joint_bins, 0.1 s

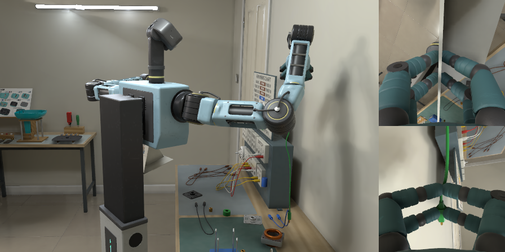R joints 77 65 -22 97 -81 104 83, 477 -325 619, 52 44 -73, -65 76 0, 0, tips 19 -5 110, 19 7 109, -19 9 109, -19 -10 109. L joints 93 111 -85 113 -87 113 2, 247 519 360, -25 0 -97, 97 0 -25, 0, tips 19 4 129, 19 -9 129, -19 -9 130, -19 3 129. Torso joints 843. Base. Camera -635 -1130 713, 59 78 -21, 80 -60 1

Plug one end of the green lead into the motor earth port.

126 130 130 127 130 129 125 0 128 128 128 128 128 128 128 128 128 128 128 128 128 128 128 128 128 128 128 0 128 128 128 128 128 128 128 128 128 128 128 128 128 128 128 128
